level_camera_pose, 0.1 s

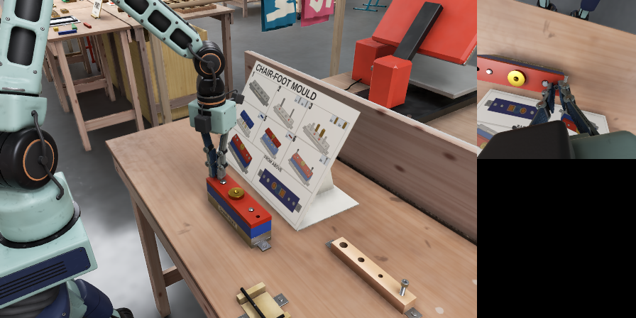R -74 532 802, 0 100 -1, -86 1 51, 11. Base. Camera 1506, -2 53 85, 100 4 0
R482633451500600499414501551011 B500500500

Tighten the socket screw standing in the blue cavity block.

R482633450501600498414502550000
